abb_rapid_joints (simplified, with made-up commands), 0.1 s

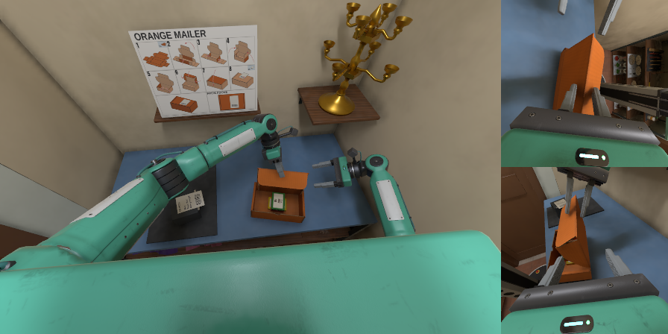R joints 1 28 8 91 89 -88 -83, 502 -309 1049, 18 86 -47, 98 -19 1, 81. L joints 55 -4 -70 59 84 -88 -41, 521 -166 1069, -46 -33 -82, -89 20 42, 31. Torso joints 923. Base. Head -5 56. Camera 123 -8 1702, 56 -5 -83, -8 -100 0
T_ROB_R: MoveAbsJ [1.1,27.8,7.5,91.1,88.8,-87.8,-83.5], v10, fine, tool0;
T_ROB_R: g_MoveTo 81.3;
T_ROB_L: MoveAbsJ [55.1,-3.8,-69.7,59.2,83.6,-88.0,-41.2], v10, fine, tool0;
T_ROB_L: g_MoveTo 30.6;
Set_torso [922.9];
Set_base [0.0,0.0,0.0];
Set_head [-4.7,55.6];

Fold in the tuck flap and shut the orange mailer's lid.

T_ROB_R: MoveAbsJ [9.4,28.5,2.7,82.4,85.4,-88.7,-83.8], v400, fine, tool0;
T_ROB_R: g_MoveTo 90.8;
T_ROB_L: MoveAbsJ [54.9,-3.8,-70.0,58.8,82.9,-87.2,-41.7], v40, fine, tool0;
T_ROB_L: g_MoveTo 29.3;
Set_head [-4.8,55.6];
